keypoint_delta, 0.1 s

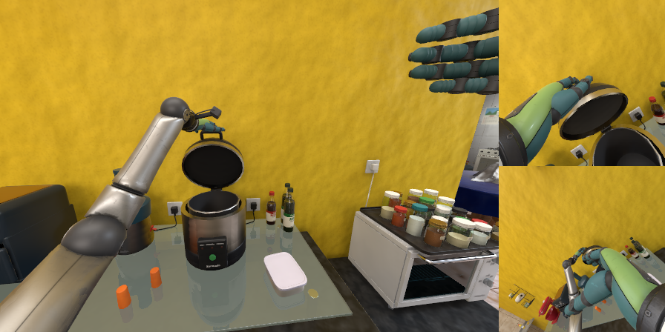R 176 -78 147, -98 1 19, 19 -8 98, 96, tips 15 -12 123, 21 106 124, 4 106 125, -13 107 122, -28 104 102. L -153 75 671, 14 84 52, -2 53 -85, 31, tips 69 -88 87, 32 -130 109, 5 -138 116, -21 -133 109, -45 -108 97. Camera 1503, 0 24 97, 100 0 0

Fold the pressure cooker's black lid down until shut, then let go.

R500500501 L504525461499503483501515480t500500500i501504503m501502501r501509506
